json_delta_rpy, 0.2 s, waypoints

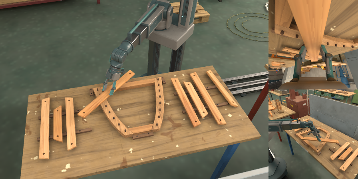R 772 99 105, 51 -2 -86, 4 100 0, 45. Base. Camera 1467 807 1156, -55 -41 -73, -59 81 0

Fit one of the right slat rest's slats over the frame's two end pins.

{"arm": {"position": {"x": -50.1, "y": 5.9, "z": 0.0}, "rotation": {"roll": 0.0, "pitch": 0.0, "yaw": -12.0}, "grip": 0.37}}
